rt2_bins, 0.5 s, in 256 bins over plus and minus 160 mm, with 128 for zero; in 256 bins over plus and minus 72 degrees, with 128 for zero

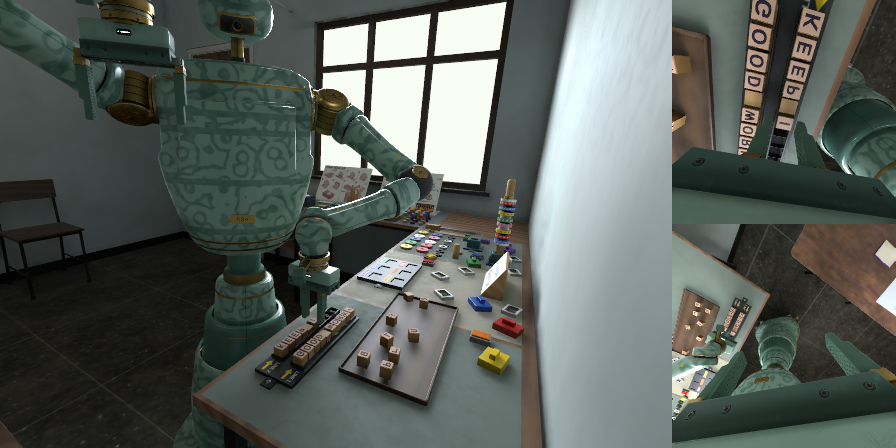R 385 -147 469, 0 0 -100, 0 -100 0, 110. L 306 152 49, -1 1 -100, -71 -70 0, 31. Base. Camera 965 6 437, -93 27 -24, 27 96 4

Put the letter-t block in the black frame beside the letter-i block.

0 128 128 128 128 128 128 0 167 193 156 127 128 112 183 128 128 128
